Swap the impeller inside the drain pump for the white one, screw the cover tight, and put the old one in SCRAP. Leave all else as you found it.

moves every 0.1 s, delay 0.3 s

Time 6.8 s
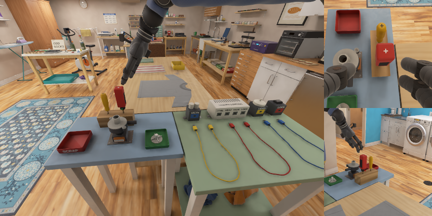C534 R458548392450586501500499600068t500454677i515544678m485544678e601475339

R503499509500496500500e487487492
hold
R499499498
hold
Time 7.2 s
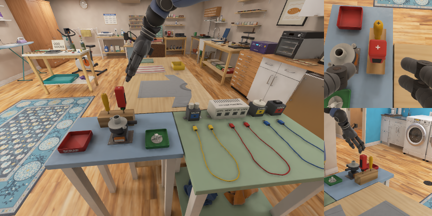C533 R461548399450587495490500600068t500454677i515544678m485544678e592458328

hold
hold
hold
hold
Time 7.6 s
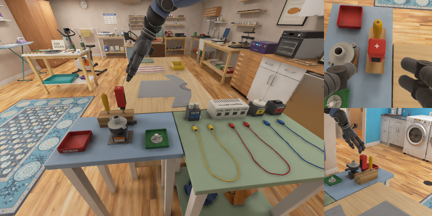C533 R461548399450586495490500600068t500454677i515544678m485544678e592457328

hold
R494513498500500501500
R488528497500500503500
R485540497499500505500
R484543498499500506500
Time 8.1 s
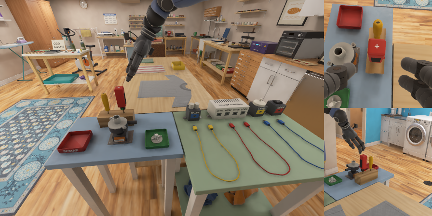C533 R460550399449586495490500600068t500454677i515544678m485544678e592459329

R483544497499500507500
R483541496500501507500
R484537496500501508500
R483535496500500508500
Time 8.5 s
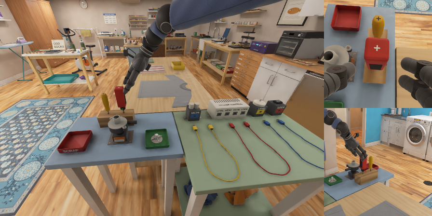C533 R453568398443582494490501599068t500454677i515544678m485544678e593471339

R483533498499500508500e503533520
R484529497499500508500e502529517
R489521492500500506500e504522512
R495510488
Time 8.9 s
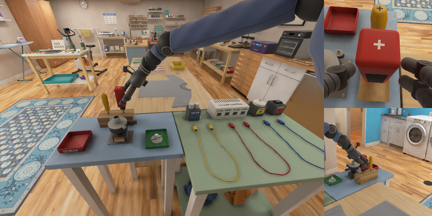C533 R446584397434575493490500600068t500454677i515544678m485544678e594484347

R499503486500500501500
R500500486
R500500491m500497500
R499499497
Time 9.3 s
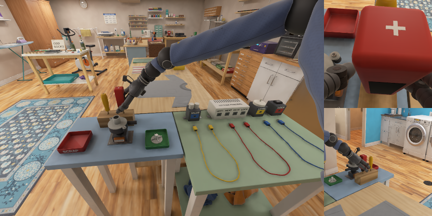C533 R443590394430571493490500600068t500454677i515544678m485545678e595489350

hold
Rm500497500
R499498499t500504500i500496500m500499500
R499492505500500498500i500497500m500496500
R498486511501501495500t500515497i500489498m500488498
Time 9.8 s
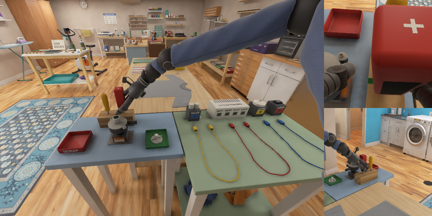C533 R443590391430571493490500600069t500454677i515545678m485547678e596489350

R497484509501501490500t500526493i500480496m500478496
R497485503501500485500t500526493i500479496m500478496
R498484501502500482500t500489503i500506502m500505502
R498483500503500481500t500483504i500511503m500509502
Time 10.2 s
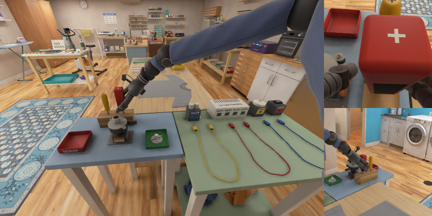C533 R443587394434574494491500600052t500464675i515538677m485539677e591483348

R498482500503500480500t500482503i500512502m500510501
R498484499502500480500t500494500i500505500m500504500
R498485499502500479500t500501500i500500499
R498486499502500480500m500499500
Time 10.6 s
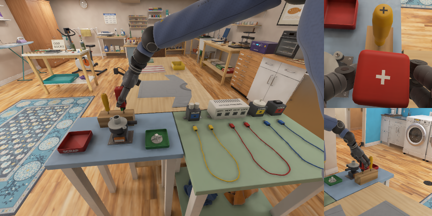C533 R443581395454589496491500600056t500460677i515539678m485538678e571466340

R498486499502500481500t500502500i500499500
R498487499502500482500e432480469
R499490500502500485500e440484470
R498492499502500489500e455491477
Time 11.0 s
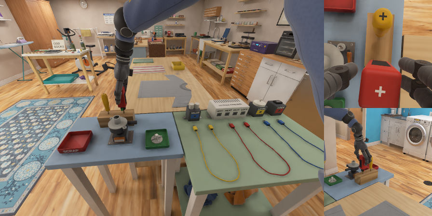C533 R444576395481598498491500600060t500458677i515540678m485541678e546454330

Re476497490
R500498500
hold
hold
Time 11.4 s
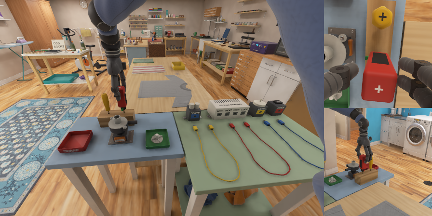C533 R444572396499600500491500600059t500458677i515540678m485540678e528448320

hold
hold
R500499498
hold
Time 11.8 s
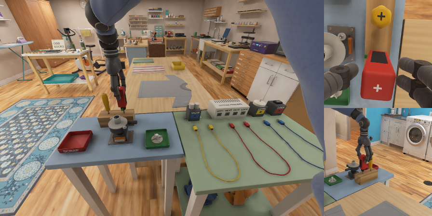C533 R444572396500600500491500600059t500458677i515540678m485540678e527448320

hold
hold
R502499500499503500500t500505500i500495500m500495500
R504499500499506501500
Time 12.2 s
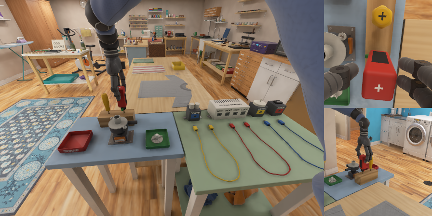C533 R444572396500600500491500600059t500458677i515540678m485540678e528448320

R503500500499505501500t500505500i500495500m500495500
Rt500506500i500495500m500495500
Rt500506500i500495500m500495500
Rt500506500i500495500m500495500
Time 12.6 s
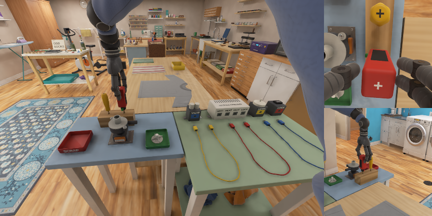C533 R445572396499600499496501600051t500462677i515536678m485537678e530449321

Rt500506500i500495500m500495500
Rt500501500i500495500m500495500
Rt500507498i500495499m500495499
R499499499t500520493i500486496m500486496
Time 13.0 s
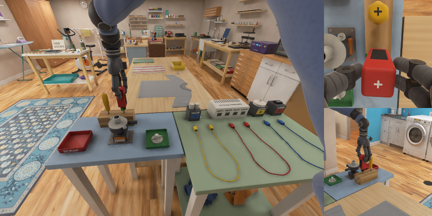C533 R446572396499600499497501600039t500469677i515531678m485531678e530449322

Rt500532486i500478492m500478492
Rt500534485i500475491m500475491
Rt500534485i500474490m500473490
hold
Ri500474491
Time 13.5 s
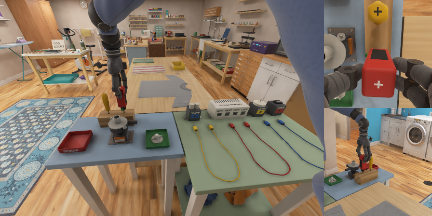C533 R446572396499600499497501600035t500471676i515529678m485529678e530449321

hold
hold
R499497499
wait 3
R500483499
R500467499
R499454498
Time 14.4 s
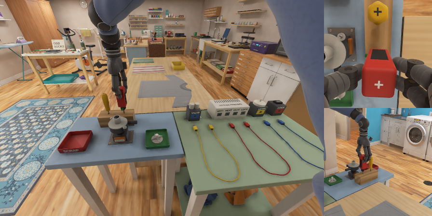C533 R445572396499600499497501600035t500471676i515529678m485529678e530449321

R499449496
R503453485
R507461472501499500500
R511470461501498500500
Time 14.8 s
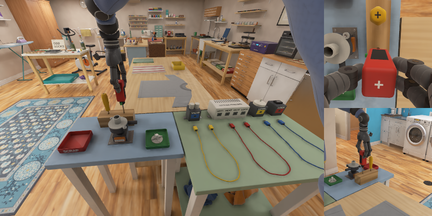C533 R446561396499600499497501600035t500471676i515529678m485529678e530445316

R513475455500498499500
R514477453500498499500
R513478453500498499500
R512479454
